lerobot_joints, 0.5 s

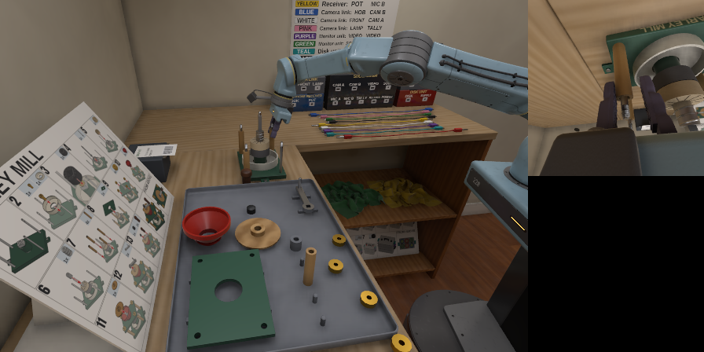R joints 2 72 -50 51 43 76 96, 768 -211 85, 28 8 -96, -28 96 0, 27. Torso joints 581. Camera 710 713 451, 8 -86 -50, -100 -9 0
{"j1.pos": 1.9, "j2.pos": 71.7, "j3.pos": -49.8, "j4.pos": 51.4, "j5.pos": 43.4, "j6.pos": 76.2, "j7.pos": 96.2, "grip.pos": 37, "t1.pos": 581.2}

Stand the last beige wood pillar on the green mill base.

{"j1.pos": 2.3, "j2.pos": 70.6, "j3.pos": -50.2, "j4.pos": 50.0, "j5.pos": 41.6, "j6.pos": 78.4, "j7.pos": 96.6, "grip.pos": 37, "t1.pos": 581.3}
